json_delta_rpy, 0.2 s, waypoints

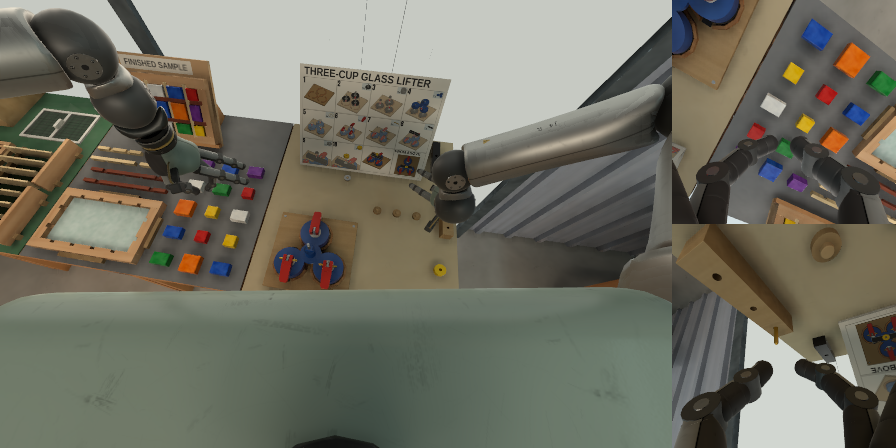R 491 -324 104, 54 -37 -75, 57 82 1, 19, tips 0 -20 145, 23 102 129, 0 18 146, -23 103 129. L 446 312 222, 0 0 -100, -30 95 0, 10, tips 0 15 145, 23 -102 129, 0 -13 146, -23 -102 129. Base. Camera 116 1 721, 42 0 -91, -1 -100 0

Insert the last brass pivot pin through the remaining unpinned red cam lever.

{"right": {"position": {"x": 11.9, "y": -20.2, "z": -12.2}, "rotation": {"roll": -3.7, "pitch": -4.8, "yaw": 4.7}, "thumb": {"thumb_x": 0.0, "thumb_y": -0.1, "thumb_z": -0.1}, "index": {"index_x": 0.0, "index_y": -0.2, "index_z": -0.1}, "middle": {"middle_x": 0.0, "middle_y": 0.1, "middle_z": 0.0}, "ring": {"ring_x": 0.0, "ring_y": -0.4, "ring_z": 0.3}}, "left": {"position": {"x": -0.4, "y": -0.9, "z": 0.2}, "thumb": {"thumb_x": 0.0, "thumb_y": 0.2, "thumb_z": -0.8}, "index": {"index_x": 0.0, "index_y": -0.6, "index_z": 0.2}, "middle": {"middle_x": 0.0, "middle_y": -0.1, "middle_z": 0.0}, "ring": {"ring_x": 0.0, "ring_y": -0.2, "ring_z": -0.2}}, "base": {"forward": -0.2, "left": -0.1, "turn_left": 0.0}}
